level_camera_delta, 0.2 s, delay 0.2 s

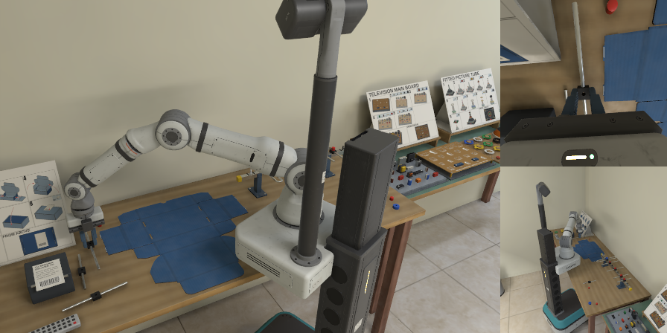R -521 961 1150, 0 100 0, 87 0 49, 21. Base. Camera 1003, 1 49 87, 100 -2 0

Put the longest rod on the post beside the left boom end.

R508404505500500500489 B500500500
